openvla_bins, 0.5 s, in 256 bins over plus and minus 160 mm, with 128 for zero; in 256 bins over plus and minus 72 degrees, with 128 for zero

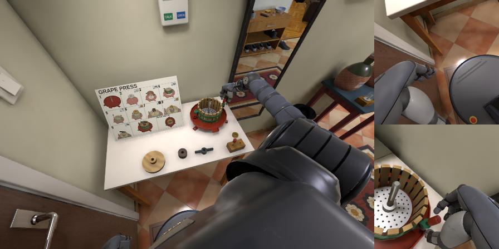R 220 -143 867, -5 64 77, -45 -70 55, 19, tips 15 23 124, 15 71 126, 6 44 74, -10 40 66, -21 39 60. L -201 460 515, 39 78 50, 44 32 -84, 96, tips 15 12 123, 21 -106 124, 4 -106 125, -13 -107 122, -28 -104 102. Base. Head -39 53. Camera 743, -2 -60 -80

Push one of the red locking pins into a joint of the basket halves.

128 126 130 128 128 128 9 128 132 128 128 121 128 128 128 128 128 128 128 128 128 128 128 128 128 128 128 128 255 128 128 128 128 128 128 128 128 128 128 128 128 128 128 128 128 128 128 128 128
